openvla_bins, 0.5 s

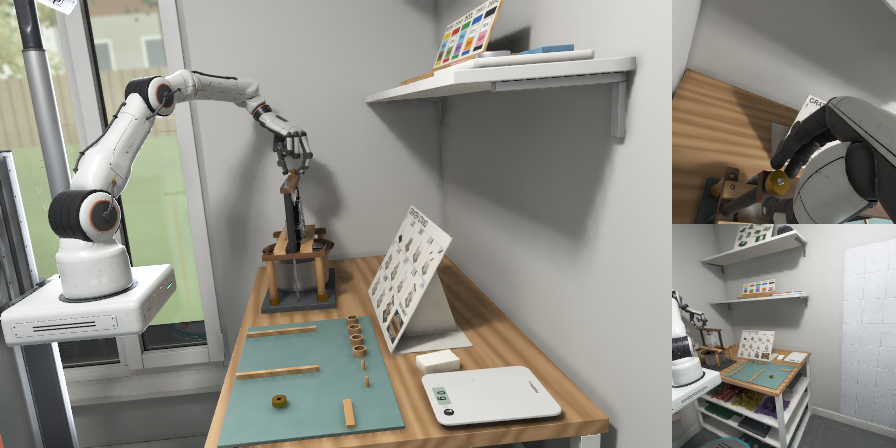R -143 -184 1680, 8 98 21, 94 0 -35, 34, tips 21 38 177, 33 94 178, 9 94 178, -14 57 93, -31 55 84. Base. Camera 554, -8 -97 -21

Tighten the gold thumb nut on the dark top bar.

128 128 128 122 50 112 65 128 128 128 128 128 128 128 128 128 128 128 128 128 128 128 128 128 128
